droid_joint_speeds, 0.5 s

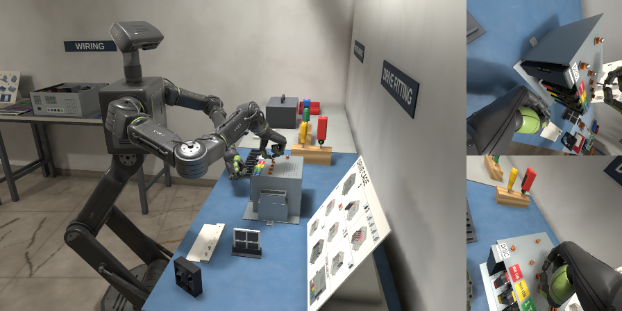R joints 72 39 -66 103 58 -73 35, 538 -105 181, 0 2 -100, 90 43 1, 0, tips 17 35 106, 19 54 108, 6 44 64, -10 42 57, -22 42 52. L joints 63 40 -97 114 -147 17 -6, 407 -63 111, -1 -100 4, -53 4 85, 0, tips 15 -44 124, 21 -54 125, 4 -50 125, -13 -51 121, -28 -53 109. Torso joints 420. Base. Camera 457 -1319 676, -5 93 -37, 100 4 -3

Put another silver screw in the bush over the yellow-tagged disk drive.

[-0.02, 0.01, 0.00, 0.00, -0.01, 0.02, -0.01, 1.00, 0.000, 0.000, 0.000, 0.000, 0.000, 0.000, 0.000, 0.000, 0.000, 0.000, 0.000, 0.000, 0.000, 0.000, 0.000, 0.00, 0.00, 0.00, 0.00, 0.00, 0.00, 0.00, 1.00, 0.000, 0.000, 0.000, 0.000, 0.000, 0.000, 0.000, 0.000, 0.000, 0.000, 0.000, 0.000, 0.000, 0.000, 0.000, 0.000, 0.000, 0.000, 0.000]
